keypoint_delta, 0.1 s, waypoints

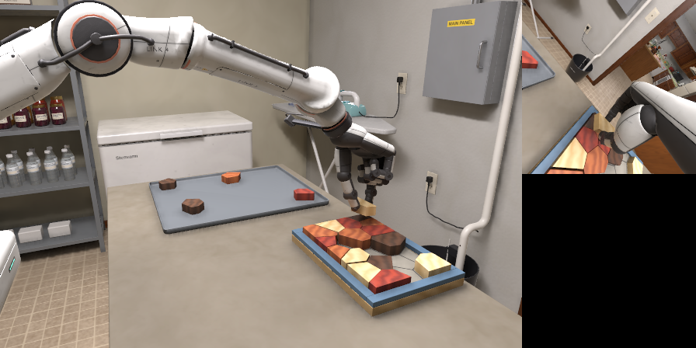R 233 344 822, 10 98 -15, 84 0 54, 12, tips 21 43 177, 22 89 178, 9 63 92, -14 59 82, -31 58 75. Base. Camera 1283, -1 32 95, 100 2 0

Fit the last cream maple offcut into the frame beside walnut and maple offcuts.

R500500501509500505489500492t501508498i501492498m500499501r500499501l501500500 B500466500
